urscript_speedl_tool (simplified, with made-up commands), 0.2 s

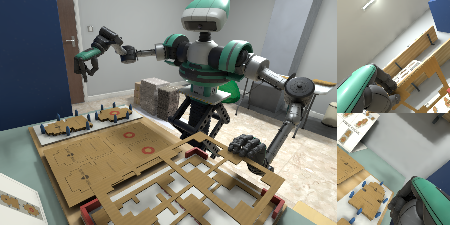R -327 214 757, -6 98 -19, -63 -18 -75, 0, tips 21 44 80, 18 48 125, 6 44 75, -10 40 67, -22 39 60. L 204 300 435, -77 -13 -63, 1 98 -21, 0, tips 15 -41 124, 20 -55 125, 4 -53 125, -13 -49 121, -28 -52 109. Base. Camera 1279, 3 41 91, 100 -8 0

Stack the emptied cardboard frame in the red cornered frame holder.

right: speedl(in_tool([0.000, 0.000, 0.000, 0.00, 0.00, 0.00]), a=5)
right: rq_move(255)
right: set_thumb([0.000, 0.000, 0.000])
right: set_index([0.000, 0.000, 0.000])
right: set_middle([0.000, 0.000, 0.000])
right: set_ring([0.000, 0.000, 0.000])
right: set_little([0.000, 0.000, 0.000])
left: speedl(in_tool([-0.011, 0.003, 0.000, 0.00, 0.00, 0.00]), a=5)
left: rq_move(255)
left: set_thumb([0.000, 0.000, 0.000])
left: set_index([0.000, 0.000, 0.000])
left: set_middle([0.000, 0.000, 0.000])
left: set_ring([0.000, 0.000, 0.000])
left: set_little([0.000, 0.000, 0.000])
set_base([0.000, 0.000, 0.00])
